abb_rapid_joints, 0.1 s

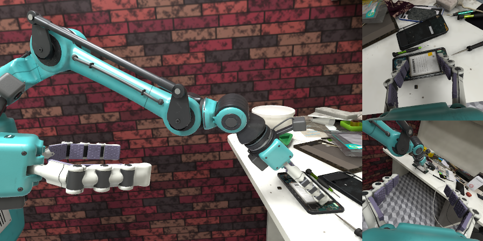R joints 22 19 160 69 52 95, 550 -188 198, 84 45 -29, 50 -85 14, 116. L joints -16 70 118 -15 48 21, 902 -17 24, 69 0 -73, 0 -100 -1, 78. Torso joints 59. Camera 624 -467 332, -1 96 -28, 100 -1 -7
T_ROB_R: MoveAbsJ [22.3,18.5,159.7,68.5,52.2,95.2], vmax, fine, tool0;
T_ROB_R: g_MoveTo 116.0;
T_ROB_L: MoveAbsJ [-15.8,70.1,118.1,-14.8,48.5,21.3], vmax, fine, tool0;
T_ROB_L: g_MoveTo 78.1;
Set_torso [59.0];

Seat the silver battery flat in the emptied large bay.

T_ROB_L: MoveAbsJ [-15.8,70.1,118.1,-14.8,48.5,21.4], vmax, fine, tool0;
T_ROB_L: g_MoveTo 88.2;
